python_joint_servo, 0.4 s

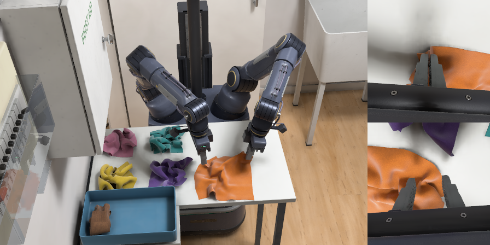R joints -22 41 12 71 -22 78 -64, 514 -6 937, 0 6 -100, -98 -20 -1, 40. L joints 17 31 35 84 -25 73 -67, 506 168 920, 0 -24 -97, 100 2 0, 2. Torso joints 395. Base. Camera 1709 -53 2169, -75 -1 -66, 3 100 -5
right.servo_j([-0.381, 0.724, 0.201, 1.231, -0.391, 1.365, -1.122])
right.gripper.move(0.040)
left.servo_j([0.305, 0.542, 0.618, 1.466, -0.433, 1.274, -1.170])
left.gripper.move(0.002)
torso.move(0.395)
base.move(0.000, 0.000, 0.000)

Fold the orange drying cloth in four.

right.servo_j([-0.385, 0.728, 0.200, 1.229, -0.393, 1.365, -1.119])
left.servo_j([0.320, 0.538, 0.625, 1.468, -0.422, 1.274, -1.194])
left.gripper.move(0.000)
